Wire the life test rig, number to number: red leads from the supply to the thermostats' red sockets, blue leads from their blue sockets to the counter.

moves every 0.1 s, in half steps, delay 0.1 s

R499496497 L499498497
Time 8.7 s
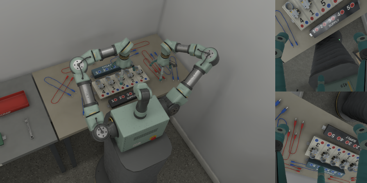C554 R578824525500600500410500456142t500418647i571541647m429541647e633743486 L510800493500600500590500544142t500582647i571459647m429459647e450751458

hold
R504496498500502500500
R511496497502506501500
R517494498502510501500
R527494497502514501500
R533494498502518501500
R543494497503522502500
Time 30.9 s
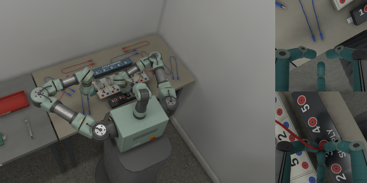C554 R529873508537591521456537418007t500486630i513507632m494504628e566798524 L457839468500600500590500544023t500520632i517490632m483490632e403779424

R503502502475500543500
R505502499478500543500
R508500498479500541500
R511500497483500534500
R512498500488500525500t500503500i493494495
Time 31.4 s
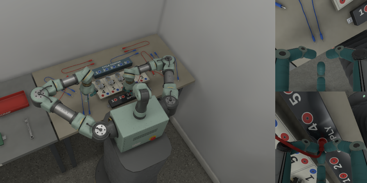C554 R529873508508600505450508414007t500487630i512508631m494504628e589805525 L457839468500600500590500544023t500520632i517490632m483490632e403779424

R510498499
R507500499496500507500
R505500499
hold
hold
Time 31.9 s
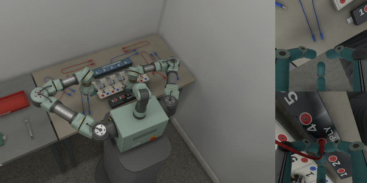C554 R529873507500600500449500414007t500487631i511508631m493504628e598808523 L457839468500600500590500544023t500520632i517490632m483490632e403779424

Rt500501499i496495496
R505498499t500501500i499498499m501500500
Rt500499500i501500500m499500500
R506496497t500498500i502501500m498501500
R505486496
R504474498i501500500
R501474498
Ri499500500
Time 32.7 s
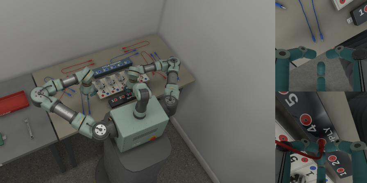C554 R530872507500600500449500414011t500485631i513509632m491506629e598807523 L457839468500600500590500544023t500520632i517490632m483490632e403779424

Rt500499501i500499501m498501502
Rt500502502i498497501m499500504
Rt500503502i497497501m500500504
Rt500501500i498498499m500500501
Rt500508495i489493492m510494493
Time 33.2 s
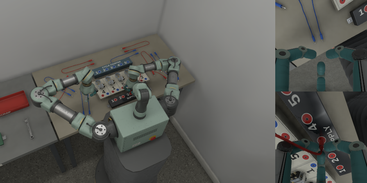C554 R530870507500600500449500414010t500487632i512507633m490506632e598806523 L457839468500600500590500544023t500520632i517490632m483490632e403779424

Rt500503498i496497497m504498497
R501504498t500508496i490494493m510494493
R501510498t500507496i490495493m509495494
R501516498
R502522497
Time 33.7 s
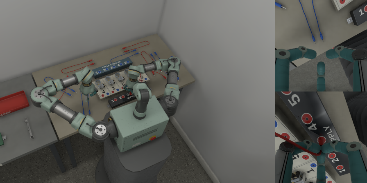C554 R530870507500600500449500414002t500490630i508505630m493504630e598806523 L457839468500600500590500544023t500520632i517490632m483490632e403779424

R504528498t500506497i491495494m508495495
R504532498
hold
R503522499t500507496i490494493m510494493
Rt500508496i489493492m511494492
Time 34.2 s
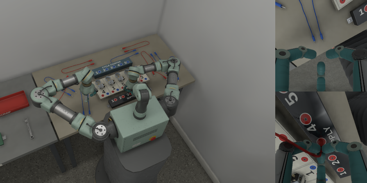C554 R530872507500600500449500414003t500490630i508506630m492505630e598808523 L457839468500600500590500544023t500520632i517490632m483490632e403779424

Rt500509496i488492492m512493492
Rt500509495i487492491m512493491
Rm513492491
R503512499t500507496i489493492m510494492
R503502499500500500500t500496500i500499498m499500498
R503496499t500484502i513507502m486508502
R503492499t500479504i518510503m481511503
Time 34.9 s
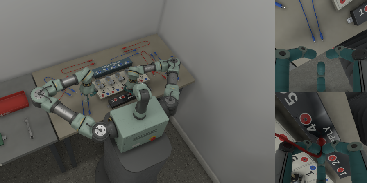C554 R530873507500600500449500414004t500489629i508506629m492505629e598808523 L457839468500600500590500544023t500520632i517490632m483490632e403779424

R501482498t500482504i520511504m482510504
R502470497t500492502i511506502m490506502
R505452499i504502501
R511434504
R531418518t500500499i499499500
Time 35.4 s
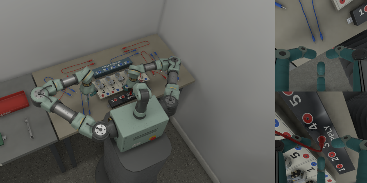C554 R530867507500600501449500414046t500469633i527516633m474515633e598806523 L457839468500600500590500544023t500520632i517490632m483490632e403779424

R563410536500498500500
R593416551500486500500t500506499i493496500m507496500
R612430562500466500500t500510500i491495500m509494500
R617452565500444500500t500507500i495497500m505497500
R612470562501430498500t500504500i495497500m505497500
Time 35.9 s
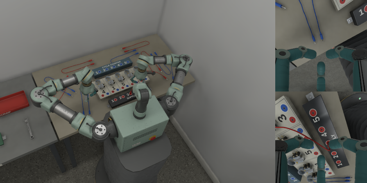C554 R546851517499600500459500409032t500476633i521512633m479512633e614794519 L457839468500600500590500544023t500520632i517490632m483490632e403779424

R604484557501422498500t500503500
R596492554501418498500
R590498551501416498500t500501499i496498498m504498498
R589502550501416498500t500505496i490494493m510494493
R588506548501414498500t500501500i501500500m500501500
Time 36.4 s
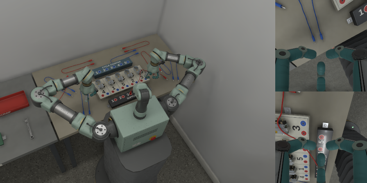C554 R567849529499600500514500401023t500480632i516510632m484509632e633790509 L457839468500600500590500544023t500520632i517490632m483490632e403779424

R588510548501414498500t500500501i503501501m497502501
R585514548503412499500i505503503m495503503
R585520548503412499500
R589528550501412498500i501501501m499500501
R593536551501412498500
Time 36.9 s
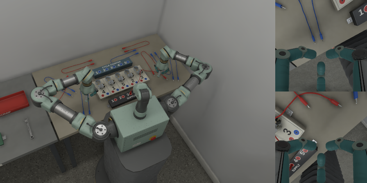C554 R585852540499600500569501427023t500480632i517510632m483510632e643791501 L457839468500600500590500544023t500520632i517490632m483490632e403779424

R593550551500420500500
R590568549500436500500
R573574542501456498500e501514498
R550572526
R525554512
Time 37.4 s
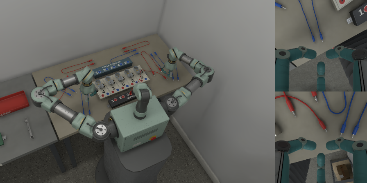C554 R603865551500600499594500467024t500480632i517510633m483510633e647794497 L457839468500600500590500544023t500520632i517490632m483490632e403779424

R510530503
R503510499502500501500
hold
hold
hold
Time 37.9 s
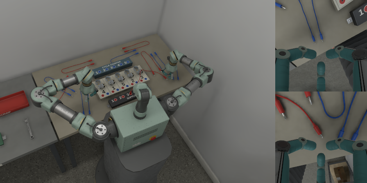C554 R605871552500600500595500469024t500480632i517510633m483510633e647796497 L457839468500600500590500544023t500520632i517490632m483490632e403779424

hold
hold
R496496495
R493494496
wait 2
R499496497
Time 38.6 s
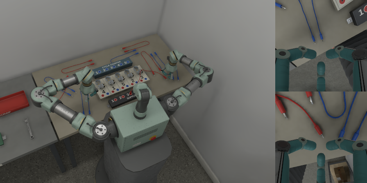C554 R604871552500600500595500469024t500480632i517510633m483510633e647796497 L457839468500600500590500544023t500520632i517490632m483490632e403779424

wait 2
R492512507500498500500
R482530515
R474550525500496500500
R474560526
R479558520
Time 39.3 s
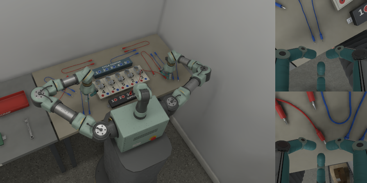C554 R602876555500600500596500471024t500480632i517510633m483510633e644797500 L457839468500600500590500544023t500520632i517490632m483490632e403779424

R487548511
R494534503
R498522499t500504500i496498500m504498500
R499512497t500505500
Rt500505500i496497500m504498500
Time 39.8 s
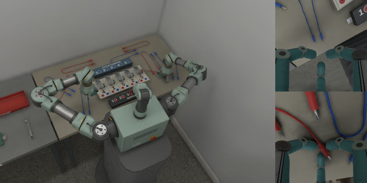C554 R600885557500600500596500471020t500482632i516509632m484509632e640800504 L457839468500600500590500544023t500520632i517490632m483490632e403779424

Rt500504500i496498500m504498500
Rt500504500i501500500m499500500
Rt500500499i498499499m502499499
Rt500501498i495497497m505497497
Rt500503497i492495495m508496495
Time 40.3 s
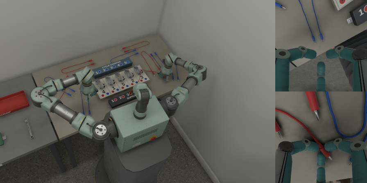C554 R599886557499600500596501471014t500486632i514509632m486508632e639801504 L457839468500600500590500544023t500520632i517490632m483490632e403779424

hold
Rt500504498i492495496
Rm506499497
hold
hold
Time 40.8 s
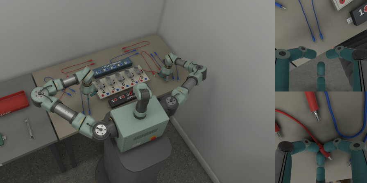C554 R600886557500600500596501471011t500487631i513507631m488505631e639801504 L457839468500600500590500544023t500520632i517490632m483490632e403779424

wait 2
R498490496
R498476496
R499454497i492495495
R499438497m506500498
R500446496
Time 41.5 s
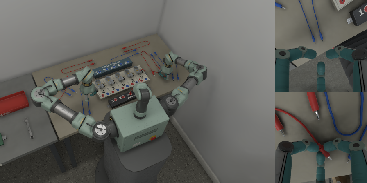C554 R599882558500600500596500471011t500487631i513507632m489505631e640800504 L457839469500600500590500544023t500520632i517490632m483490632e403779424

hold
hold
hold
hold
R495464497m506500497
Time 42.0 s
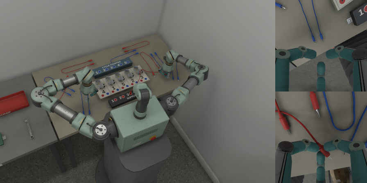C554 R600877557500600500596500471011t500487631i513507632m489506631e641798503 L457839468500600500590500544023t500520632i517490632m483490632e403779424

R491430495502504497500
R475392491506522490500i491495494
R461376484513542482500t500504498i491496495m507497496
R445384480521564475500e469448522
R438404479530578471500e454446532
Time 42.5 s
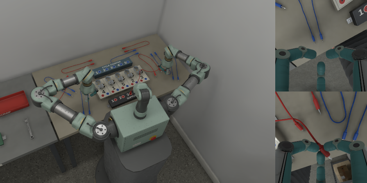C554 R596860556506600504591496458010t500487631i513507632m489505631e641793503 L457839468500600500590500544023t500520632i517490632m483490632e403779424

R436430480537586471500e440456542
R434448479544590472500
R434466479551590476500
R433476476556588479500t500504498
R433488476563584483500
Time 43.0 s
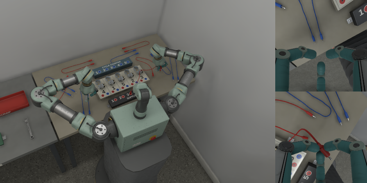C554 R583848553533592521548502412010t500488631i513507632m489504631e629784511 L457839468500600500590500544023t500520632i517490632m483490632e403779424

R433498476566582485500e375468551
R433508476570578489500e359466546
R432516478572572490500e344464540
R433528476575566494500e341488534
R434544479574558496500e336508526
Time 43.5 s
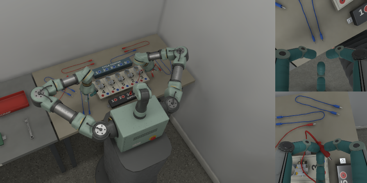C554 R570848548558573536498545411009t500488631i513508632m489504631e604778520 L457839468500600500590500544023t500520632i517490632m483490632e403779424

R438570479563546499500e342536518
R445590480548534500500
R461592484530520501500
R478580490
R492550493
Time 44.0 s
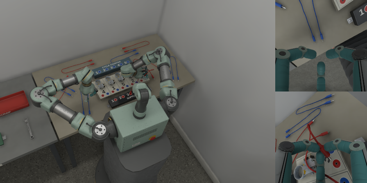C554 R558864545570557543477574437009t500488631i513508632m489504631e574785524 L457839468500600500590500544023t500520632i517490632m483490632e403779424

R499524497
hold
R501500498
hold
hold
hold
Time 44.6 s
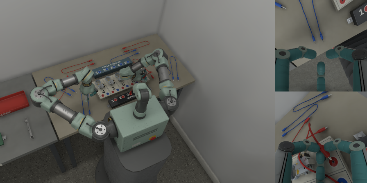C554 R558869545570557543477575438009t500488631i513508632m489504631e571791525 L457839468500600500590500544023t500520632i517490632m483490632e403779424

hold
R503498499
R504498500
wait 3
R499510497502502501500
R496520495503502502500
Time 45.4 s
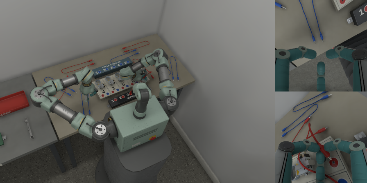C554 R558869545570557543477575438009t500488631i513508632m489504631e572791525 L457839468500600500590500544023t500520632i517490632m483490632e403779424

R494524494503502502500
R492516493
R490506494498498499500
R487500490497496498500
R481496489490494501500t500505497i490494494m506499497
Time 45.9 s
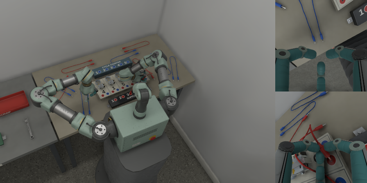C554 R557872544570557543475576439009t500488631i513508632m490503630e570794525 L457839468500600500590500544023t500520632i517490632m483490632e403779424

R476494486484494504500
R472498484477494512500
R474502485474496517500
R482506487476498521500
R492506491480498523500
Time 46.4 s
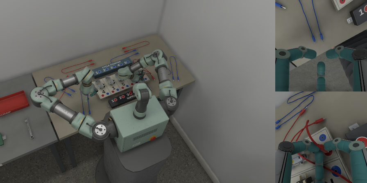C554 R552872542565565539474567430008t500488631i514507633m490500630e571793525 L457839468500600500590500544023t500520632i517490632m483490632e403779424

R501504494481500529500
R505502496480500535500
R506502497478500538500
R506502501477500540500
R505502503476500542500
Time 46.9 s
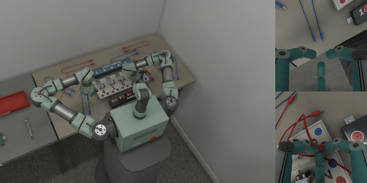C554 R550873541550582528463550422007t500488631i513507633m492502629e585795525 L457839468500600500590500544023t500520632i517490632m483490632e403779424

R502502504475500543500
R503502502475500543500
R504502500477498544500
R505500499478500543500
R508500498479500541500
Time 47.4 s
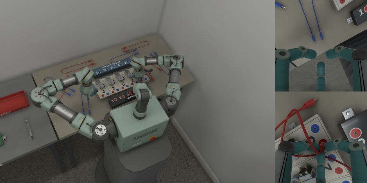C554 R550873541523597512452522415007t500488631i513508633m494503629e604799522 L457839468500600500590500544023t500520632i517490632m483490632e403779424

R509500496483500534500
R511498497488500525500
hold
R506498497496500507500
hold
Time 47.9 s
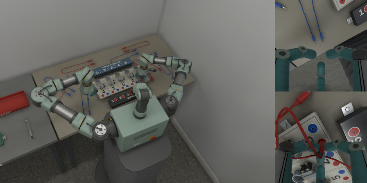C554 R551873541501600501449502414007t500488631i512509633m493503629e616803518 L457839468500600500590500544023t500520632i517490632m483490632e403779424

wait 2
Rt500504498i492494494
R505498496t500500499i496496497m500502501
Rt500496501i501498499m495504503
R505496496t500495501i503499499m494505503
R505484496t500496502i504499500m493505503
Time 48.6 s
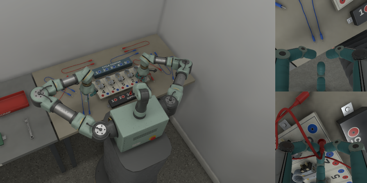C554 R551873541500600501449500414008t500487631i511509633m491504630e617803518 L457839468500600500590500544023t500520632i517490632m483490632e403779424

R502472497m496503501
R499472497
Ri500501500
Rt500500499
Rt500505499i496498500m503498500
